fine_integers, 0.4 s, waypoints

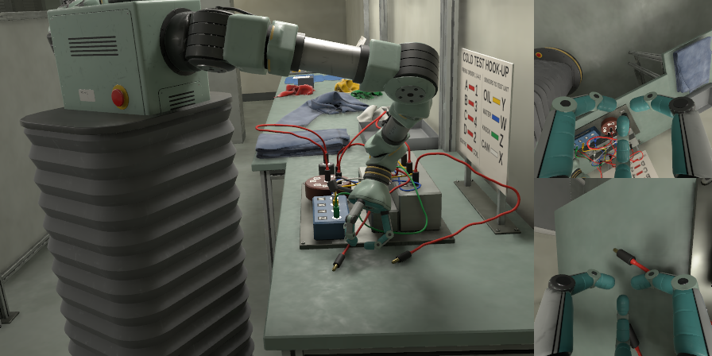R 255 -383 39, -59 2 -81, 81 -4 -59, 26, tips 0 -21 133, 18 10 132, -18 11 132. L 473 292 412, 26 4 -97, 74 64 22, 22, tips 0 19 133, 16 -9 133, -17 -10 133. Base. Camera -751 -934 561, 75 59 -29, 60 -80 -8
25491,-38344,3937,-18970,-18141,5935,2585,0,-2102,13254,1768,1045,13218,-1839,1055,13248,47308,29169,41152,12337,26435,2203,2221,0,1918,13276,1633,-909,13282,-1682,-975,13277,0,0,0

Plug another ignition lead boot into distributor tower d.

22620,-35539,1872,-17732,-19994,6207,2616,0,-2154,13248,1791,1056,13213,-1820,1113,13204,47377,29158,41115,12343,26442,2194,2289,0,1919,13277,1656,-916,13293,-1669,-974,13283,-1,-2,1
